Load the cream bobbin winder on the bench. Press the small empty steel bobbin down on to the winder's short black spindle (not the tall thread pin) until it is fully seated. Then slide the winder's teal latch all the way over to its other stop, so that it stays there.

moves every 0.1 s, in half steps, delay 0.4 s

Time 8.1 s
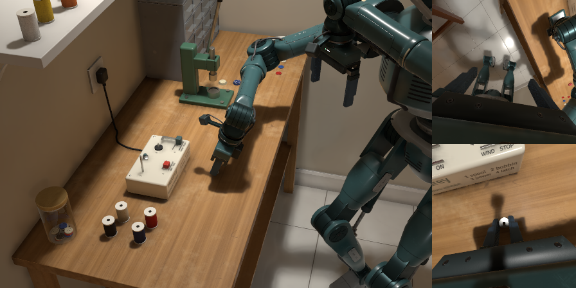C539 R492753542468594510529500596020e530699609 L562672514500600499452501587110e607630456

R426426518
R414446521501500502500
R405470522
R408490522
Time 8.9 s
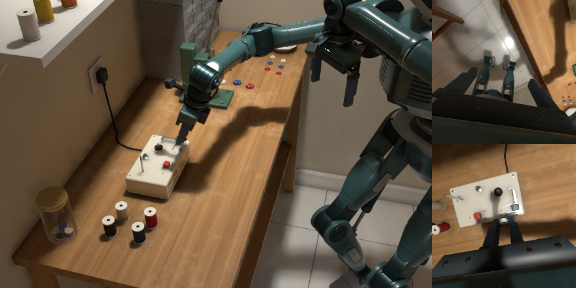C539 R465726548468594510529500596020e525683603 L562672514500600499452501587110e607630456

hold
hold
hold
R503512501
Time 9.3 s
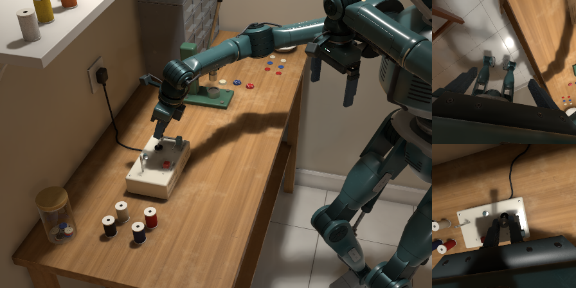C539 R453727551468594510529500596020e525682597 L562672514500600499452501587110e607630456

R503524501
R502526499
R500520500
R500518500
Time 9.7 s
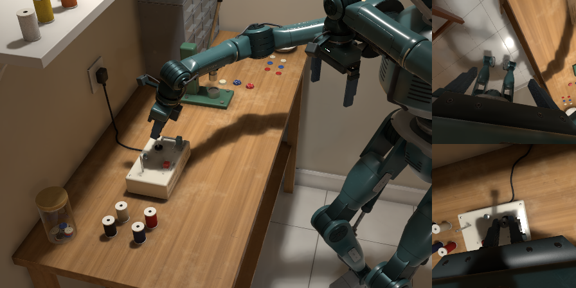C539 R451728551467594510529500596020e525682597 L562672514500600499452501587110e607630456

R500516500
R502518499
R500518500
R500516500
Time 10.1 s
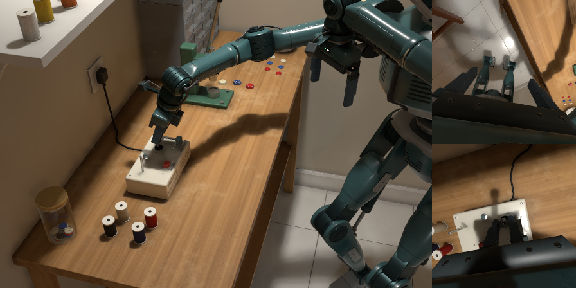C539 R452733551467594510529500596020e526684596 L562672514500600499452501587110e607630456

R500514500
R500510500
hold
R500506500
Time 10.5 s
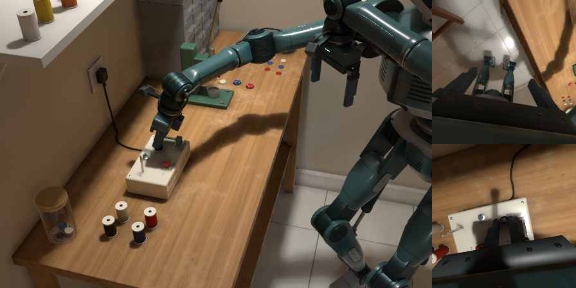C539 R452737551467594510529500596020e526686596 L562672514500600499452501587110e607630456

R500502500
hold
hold
R500502500500500500510
R500502500500500500506
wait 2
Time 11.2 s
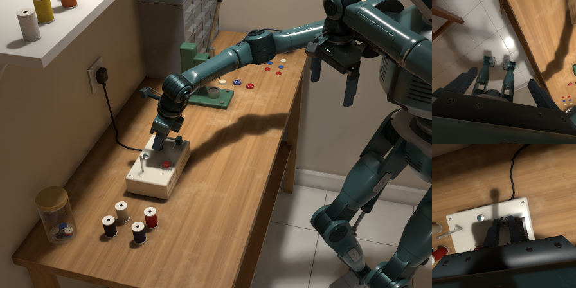C539 R452737551467594510529500596020e526686596 L562672514500600499452501587110e607630456

R500496500
R504478502
R512458504500500500506e496492517
R532464510
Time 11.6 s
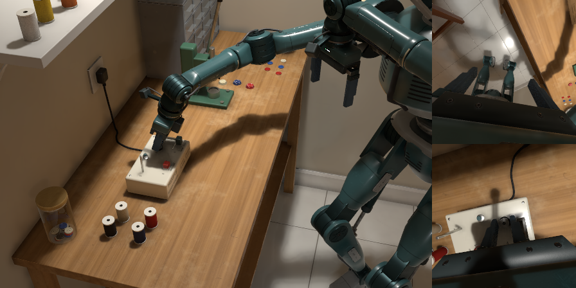C539 R452737551467594510529500596026e526686596 L562672514500600499452501587110e607630456

R554484518
R560504521
R554520518
R535534511
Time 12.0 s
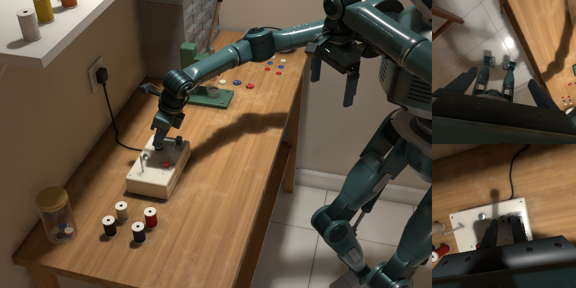C539 R454731552467594510529500596032e526685601 L562672514500600499452501587110e607630456

R515540505
R503526501
hold
R500500500
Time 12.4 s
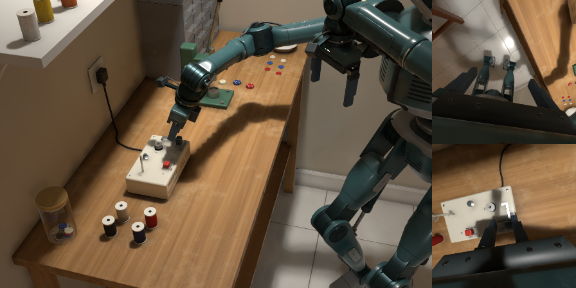C539 R465733556466594510529500596032e527688612 L562672514500600499452501587110e607630456

hold
R499500498
R496500490
R494500480
R494500475
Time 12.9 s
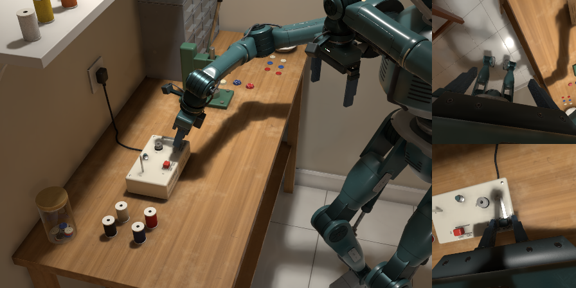C539 R466738556467594510529500596032e528690612 L562672514500600499452501587110e607630456

R493500478
R493500481
R495500484
hold
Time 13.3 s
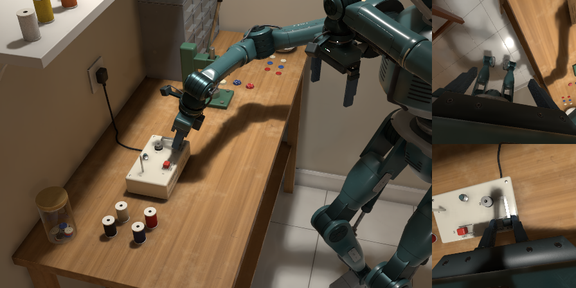C539 R465738553467594510529500596032e527689609 L562672514500600499452501587110e607630456

hold
R501496502
R503490508
R503472508
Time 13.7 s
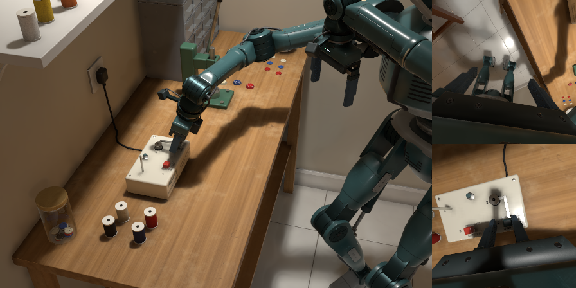C539 R464738550467594510529500596033e527689605 L562672514500600499452501587110e607630456

R505452504500500500540
R514432496499500498540
R524420492499500498540
R534422490500500500540
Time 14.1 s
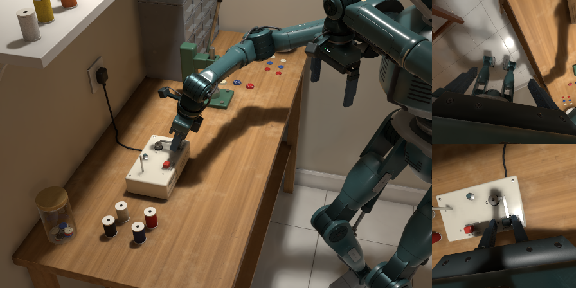C539 R465735551467594510529500596032e527688607 L562672514500600499452501587110e607630456

R540430489500500500540
R536444489502500499540
R528460492502500499540e499492494
R516480495
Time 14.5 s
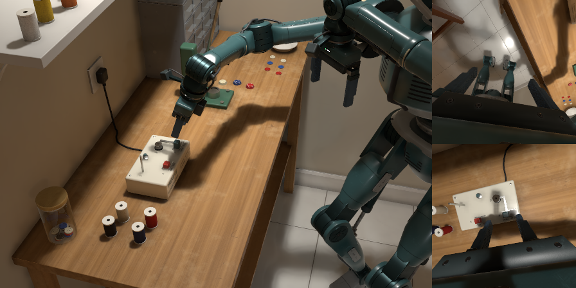C539 R470719550467594509529501596061e526682608 L562672514500600499452501587110e607630456

hold
hold
hold
hold
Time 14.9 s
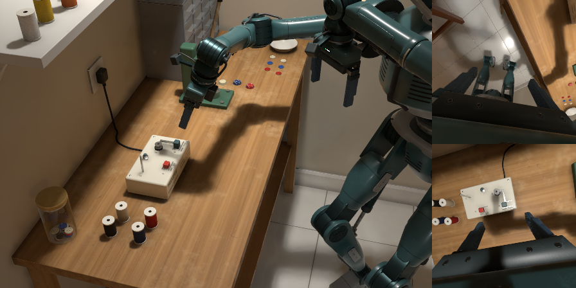C539 R476709548467594510528500596097e525679608 L562672514500600499452501587110e607630456

hold
hold
hold
hold
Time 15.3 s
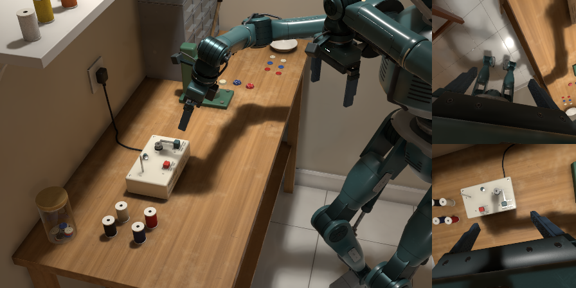C539 R476709548467594510528500596110e525679608 L562672514500600499452501587110e607630456

hold
hold
hold
hold
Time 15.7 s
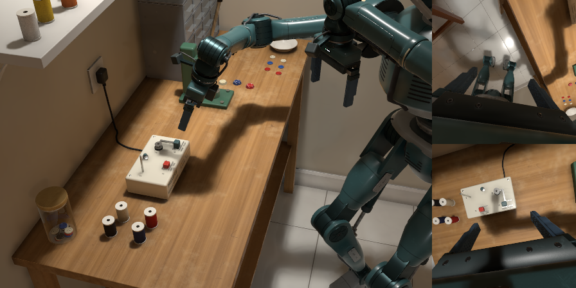C539 R476709548467594510528500596110e525679608 L562672514500600499452501587110e607630456

hold
hold
hold
hold
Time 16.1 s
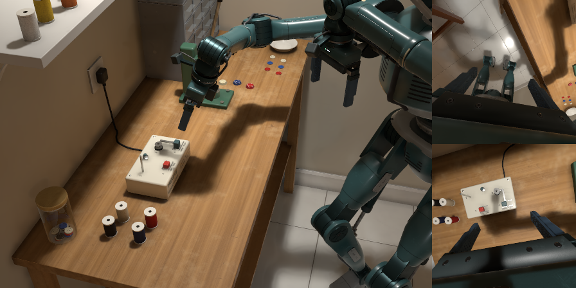C539 R476709548467594510528500596110e525679608 L562672514500600499452501587110e607630456

done
